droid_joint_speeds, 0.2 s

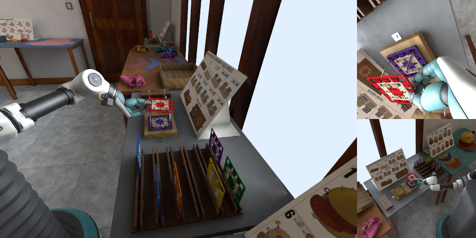R joints 2 4 88 -26 -52 -133, 501 -379 118, 82 -57 -10, -5 10 -99, 1, tips 15 38 124, 23 55 125, 6 54 125, -10 42 56, -22 41 51. Torso joints 444. Base. Camera -1 -700 445, 78 29 -56, 37 -93 3

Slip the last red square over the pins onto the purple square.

[0.01, 0.02, -0.04, 0.14, -0.03, -0.42, 1.00, 0.000, 0.000, 0.000, 0.000, 0.000, 0.000, 0.000, 0.000, 0.000, 0.000, 0.000, 0.000, 0.000, 0.000, 0.000, 0.000, 0.000, 0.000, 0.00]
